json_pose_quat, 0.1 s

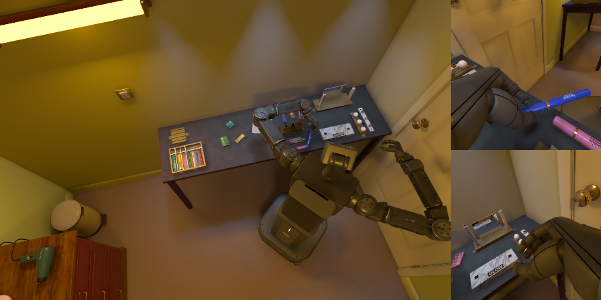R 450 -139 267, 0 82 -58, 100 0 0, 14, tips 13 26 104, 20 52 105, 5 52 106, -9 33 56, -18 33 50. L 395 226 96, -48 -18 -86, -35 94 0, 3, tips 13 -27 105, 13 -49 106, 5 -37 57, -9 -35 50, -18 -34 45. Base. Camera -539 9 1586, 30 35 -89, 63 -77 -8
{"right": {"position": [0.450, -0.139, 0.267], "rotation": [0.324, -0.629, -0.627, -0.326], "gripper": 0.014, "thumb": [0.013, 0.026, 0.104], "index": [0.020, 0.052, 0.105], "middle": [0.005, 0.052, 0.106], "ring": [-0.009, 0.033, 0.056], "little": [-0.018, 0.033, 0.050]}, "left": {"position": [0.395, 0.226, 0.096], "rotation": [0.264, 0.169, -0.948, 0.048], "gripper": 0.003, "thumb": [0.013, -0.027, 0.105], "index": [0.013, -0.049, 0.106], "middle": [0.005, -0.037, 0.057], "ring": [-0.009, -0.035, 0.050], "little": [-0.018, -0.034, 0.045]}, "base": [0.000, 0.000, 0.000]}

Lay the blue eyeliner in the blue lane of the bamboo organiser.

{"left": {"gripper": 0.000, "thumb": [0.014, -0.034, 0.103], "index": [0.014, -0.043, 0.105], "middle": [0.005, -0.037, 0.056], "ring": [-0.008, -0.035, 0.049], "little": [-0.017, -0.034, 0.045]}, "base": [-0.013, -0.018, 0.107]}
